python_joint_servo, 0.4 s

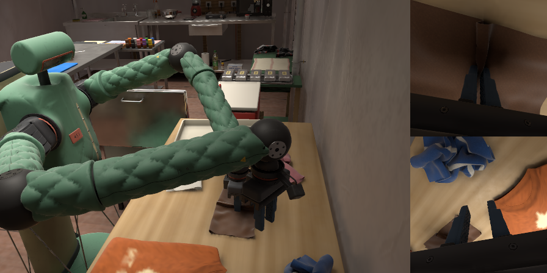R joints 116 57 -108 76 102 -97 58, 858 -568 222, 0 0 -100, -65 -76 0, 28. L joints 114 -7 -125 74 -54 64 56, 795 -267 15, 0 0 -100, -17 -99 0, 7. Torso joints 505. Base. Camera 799 -1165 746, -10 88 -46, 99 9 -4
right.servo_j([2.030, 0.999, -1.884, 1.334, 1.782, -1.696, 1.019])
right.gripper.move(0.028)
left.servo_j([1.987, -0.129, -2.179, 1.296, -0.939, 1.115, 0.973])
left.gripper.move(0.007)
torso.move(0.505)
base.move(0.000, 0.000, 0.000)

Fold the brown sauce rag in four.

right.servo_j([2.032, 1.000, -1.883, 1.337, 1.781, -1.697, 1.020])
left.servo_j([2.008, -0.121, -2.162, 1.301, -0.929, 1.136, 0.971])
left.gripper.move(0.004)
